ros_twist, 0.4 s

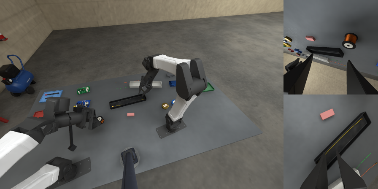R 303 -186 121, 4 42 -90, 53 76 38, 24. L 223 125 115, 33 -61 -72, 70 67 -24, 75. Camera -90 -29 640, 58 -24 -78, -38 -92 0

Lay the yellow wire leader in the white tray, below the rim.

right_twist: {linear: {x: 0.027, y: 0.078, z: -0.042}, angular: {x: -0.32, y: -0.38, z: 1.39}}
right_gripper: {position: 0.014}
left_twist: {linear: {x: 0.000, y: 0.000, z: 0.000}, angular: {x: 0.00, y: 0.00, z: 0.00}}
left_gripper: {position: 0.075}
